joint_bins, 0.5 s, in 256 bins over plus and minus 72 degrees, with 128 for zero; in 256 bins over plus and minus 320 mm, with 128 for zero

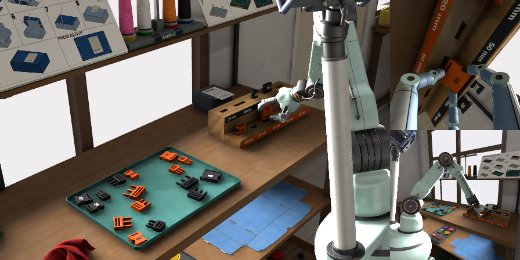R joints 44 25 119 113 40 -141, 469 -308 80, 78 -4 -63, 63 -4 78, 54, tips 0 -30 145, 34 15 146, -35 15 146. Torso joints 162. Base. Camera -492 1137 879, 61 -65 -46, -73 -68 -1

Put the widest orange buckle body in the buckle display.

125 128 125 121 116 138 71 128 128 128 128 128 128 128 128 128 128 128 128 128
